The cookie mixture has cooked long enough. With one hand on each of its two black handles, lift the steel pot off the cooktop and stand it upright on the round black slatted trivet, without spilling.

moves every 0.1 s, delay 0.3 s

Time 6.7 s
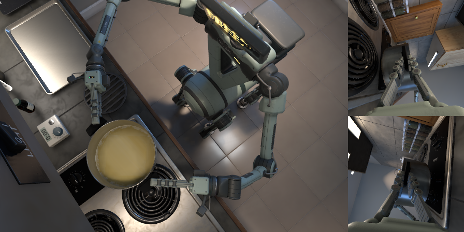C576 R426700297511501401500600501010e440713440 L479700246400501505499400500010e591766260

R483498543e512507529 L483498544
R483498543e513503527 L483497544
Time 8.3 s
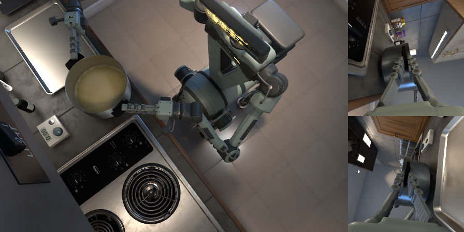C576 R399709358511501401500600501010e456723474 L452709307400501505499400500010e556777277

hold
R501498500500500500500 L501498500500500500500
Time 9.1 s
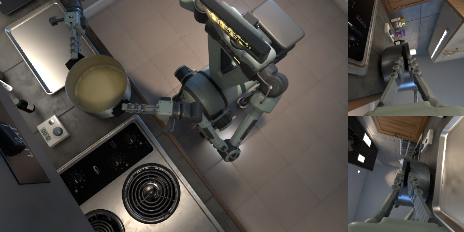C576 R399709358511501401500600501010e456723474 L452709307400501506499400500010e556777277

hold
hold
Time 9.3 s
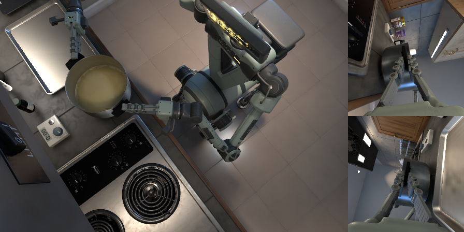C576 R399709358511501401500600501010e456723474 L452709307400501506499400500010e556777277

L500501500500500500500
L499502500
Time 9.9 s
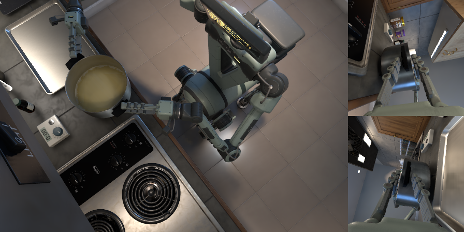C576 R399709358511501401500600501034e456723474 L452709307400500506500400500034e556777277

R497491529500500500540 L527492488500500500534
R497483538500500500540 L534483485e521489481
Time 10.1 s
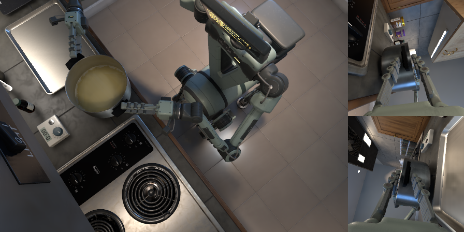C576 R399709359511501401500600501034e456723475 L452709307400500506500400500040e557778277

R497474537500500500537 L533474485e515481478
R498472528 L526472488e506479481
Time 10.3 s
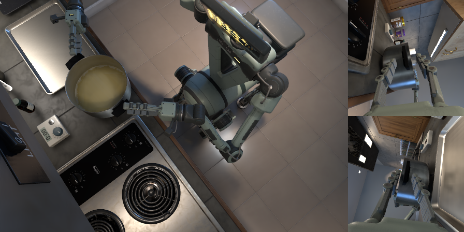C576 R399709361510500401500600500035e457723476 L454709306400500507500400500058e560778276

R498479517 L515479492
R499488508 L507487496
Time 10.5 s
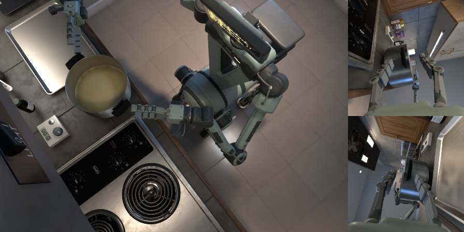C576 R398707368510500401500600500055e460722480 L461707303400500507500400500075e564776272

R500495502 L502495498
L500498499
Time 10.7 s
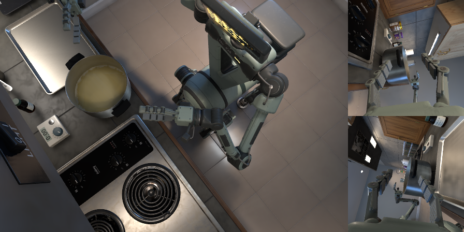C576 R397699377510500401500600500079e461721481 L470699300400500507500400500085e566771267

hold
hold
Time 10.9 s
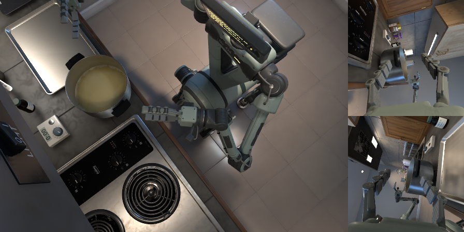C576 R397696379510500401500600500085e461721481 L471697299400500507500400500085e566769266

hold
hold
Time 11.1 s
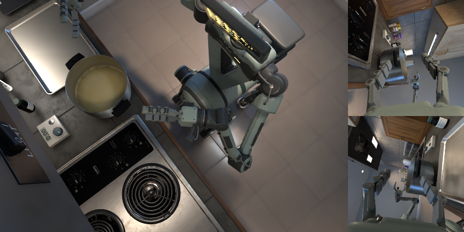C576 R397696379510500401500600500085e461721481 L471696299400500507500400500085e566769266

hold
hold
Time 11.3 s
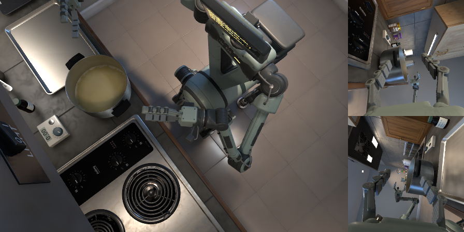C576 R397696379510500401500600500085e461721481 L471696299400500507500400500085e566769266

hold
hold
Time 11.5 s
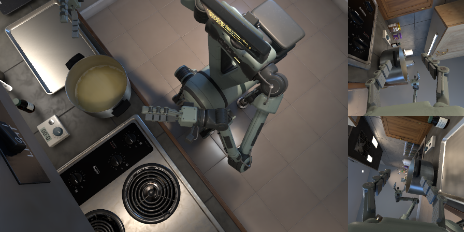C576 R397696379510500401500600500085e461721481 L471696299400500507500400500085e566769266

hold
hold
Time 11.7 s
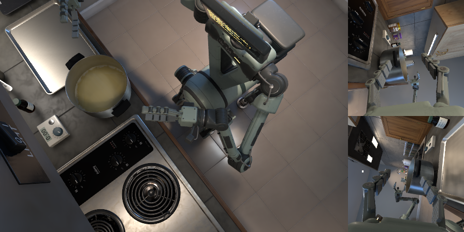C576 R397696379510500401500600500085e461721481 L471696299400500507500400500085e566769266

hold
hold
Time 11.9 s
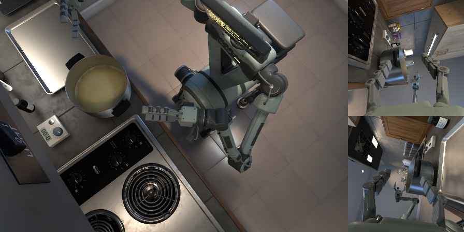C576 R397696379510500401500600500085e461721481 L471696299400500507500400500085e566769266

done
